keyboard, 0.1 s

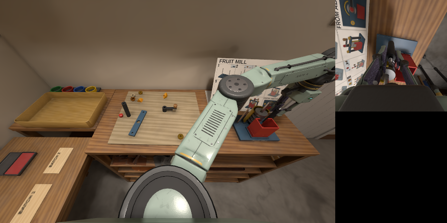R 548 412 369, -1 100 1, 16 1 -99, 21. Base. Head 0 49. Camera 1337, 0 75 66, 100 0 0

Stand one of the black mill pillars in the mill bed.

> f1 x10
